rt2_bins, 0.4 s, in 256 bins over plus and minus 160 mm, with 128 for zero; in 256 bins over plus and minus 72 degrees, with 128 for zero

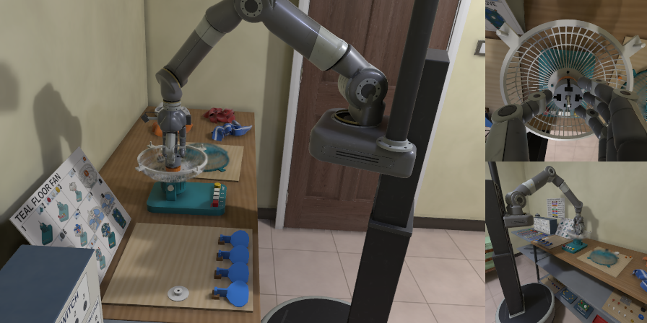R 656 64 188, 1 -2 -100, 40 -91 2, 57, tips 0 -38 176, 30 29 177, 0 43 179, -30 29 177. Base. Camera -50 1240 805, 32 -85 -42, -93 -37 6

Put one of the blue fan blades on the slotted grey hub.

0 115 134 164 128 128 128 148 128 126 128 128 133 128 128 125 127 128 133 128 128 128 128
